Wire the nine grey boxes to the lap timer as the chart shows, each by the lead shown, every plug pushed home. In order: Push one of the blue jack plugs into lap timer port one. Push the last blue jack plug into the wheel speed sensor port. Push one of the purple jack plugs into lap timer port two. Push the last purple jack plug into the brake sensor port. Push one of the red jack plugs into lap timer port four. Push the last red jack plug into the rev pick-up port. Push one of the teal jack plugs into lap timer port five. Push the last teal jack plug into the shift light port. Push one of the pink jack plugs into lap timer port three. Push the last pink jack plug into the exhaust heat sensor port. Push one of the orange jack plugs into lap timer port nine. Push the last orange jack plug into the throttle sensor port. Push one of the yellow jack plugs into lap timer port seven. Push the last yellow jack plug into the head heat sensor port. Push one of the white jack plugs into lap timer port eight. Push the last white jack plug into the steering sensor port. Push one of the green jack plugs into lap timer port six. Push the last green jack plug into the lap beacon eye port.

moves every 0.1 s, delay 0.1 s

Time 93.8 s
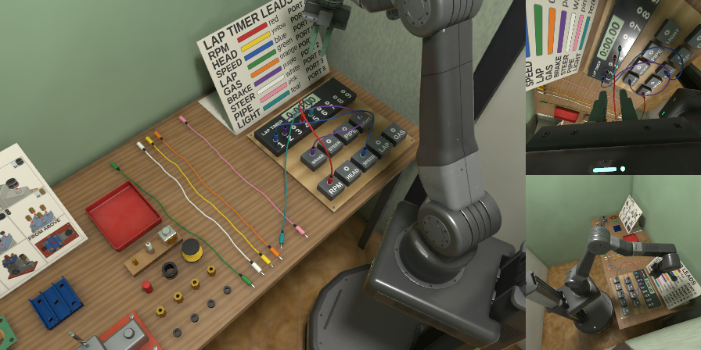C556 R539686471482595473594508466020e575603405

R488482447492531498500
R488492445489531497500
R488498445487531496500
R489500446486530495500
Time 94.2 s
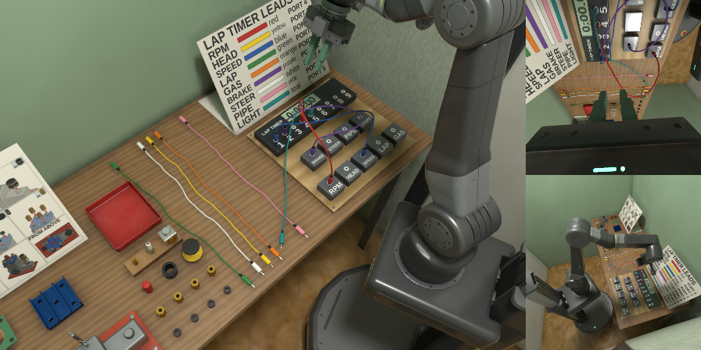C556 R533680448472592472567498426020e582592386

R489500448486530494500
R489500449485530494500
R489501449485529494500
R489501450485528493500
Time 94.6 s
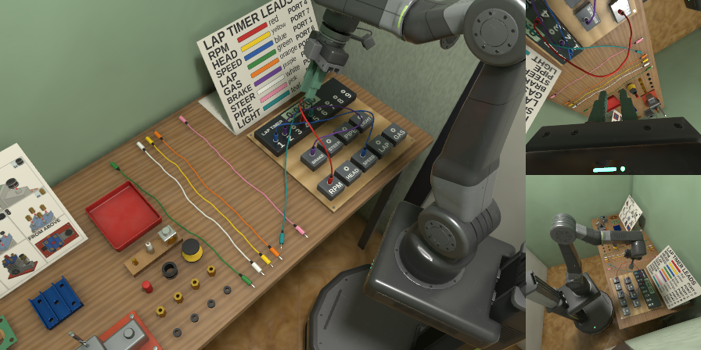C556 R528680425465588467525475407020e588587372

R489500449484527492500
R489501449484526492500
R489503449483525491500
R489506448482524489500
